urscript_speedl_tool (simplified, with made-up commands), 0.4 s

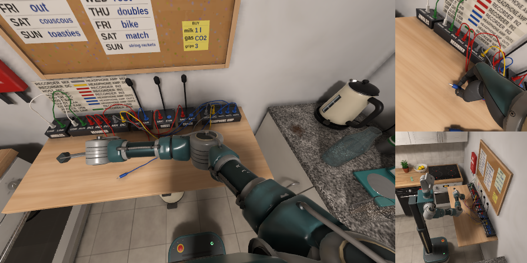R -375 565 306, -17 98 -4, -33 -2 94, 0, tips 15 36 125, 16 57 126, 7 44 64, -10 41 57, -22 41 51. Base. Head -7 52. Camera 1528, 0 78 62, 100 0 0

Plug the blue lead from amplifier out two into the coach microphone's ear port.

speedl(in_tool([-0.100, -0.005, -0.103, -0.14, -0.03, 0.21]), a=5)
rq_move(255)
set_thumb([0.000, 0.000, 0.000])
set_index([0.000, 0.000, 0.000])
set_middle([0.000, 0.000, 0.000])
set_ring([-0.001, 0.003, -0.002])
set_little([-0.001, 0.002, 0.000])
set_base([0.000, 0.000, 0.000])
set_head([0.00, 0.00])
